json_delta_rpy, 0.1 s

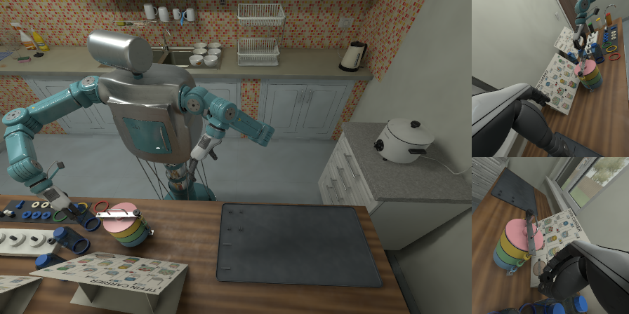R 502 -157 227, 0 0 -100, 50 87 0, 19, tips 15 28 124, 21 62 126, 4 63 125. L 319 340 402, 0 0 -100, -88 48 0, 96, tips 15 12 123, 21 -106 124, 4 -106 125. Base. Camera 773 548 991, -66 -13 -74, -19 98 0

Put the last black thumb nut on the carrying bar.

{"right": {"position": {"x": -4.8, "y": 16.0, "z": 3.9}, "rotation": {"roll": 0.0, "pitch": 0.0, "yaw": 2.5}, "grip": 0.04}}
